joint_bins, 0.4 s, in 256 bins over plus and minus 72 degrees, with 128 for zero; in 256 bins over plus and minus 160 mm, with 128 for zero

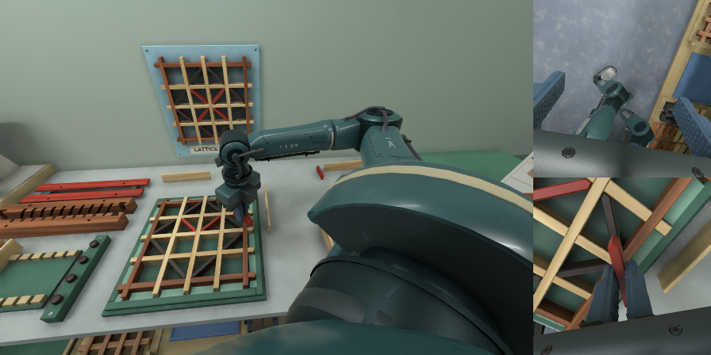R joints 79 72 -85 122 -96 87 47, 369 -302 84, 0 0 -100, 5 -100 0, 9. L joints 106 94 -100 128 -88 95 81, 308 387 147, 0 0 -100, 72 -69 0, 110. Torso joints 406. Base. Head -50 38. Camera 85 -66 497, 51 -60 -62, -77 -64 0

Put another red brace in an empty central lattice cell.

128 100 128 119 125 132 150 0 128 128 128 128 128 128 128 255 128 128 128 128 128 128
